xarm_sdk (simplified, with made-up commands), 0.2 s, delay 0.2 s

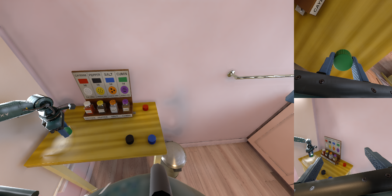R 299 -256 1368, 67 74 -7, 72 -63 28, 110. L 379 478 969, 0 0 -100, -79 -61 0, 43. Base. Camera 115 8 1444, 78 8 -62, 10 -100 0
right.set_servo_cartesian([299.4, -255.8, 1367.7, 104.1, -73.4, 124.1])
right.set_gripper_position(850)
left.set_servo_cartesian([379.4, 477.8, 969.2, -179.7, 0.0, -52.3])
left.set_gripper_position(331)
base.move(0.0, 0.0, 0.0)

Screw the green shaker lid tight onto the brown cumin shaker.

right.set_servo_cartesian([299.8, -256.0, 1367.5, 104.1, -73.4, 124.0])
left.set_servo_cartesian([431.9, 409.3, 1015.1, -180.2, 0.3, -70.1])
left.set_gripper_position(255)
base.move(-0.1, 0.1, 0.0)
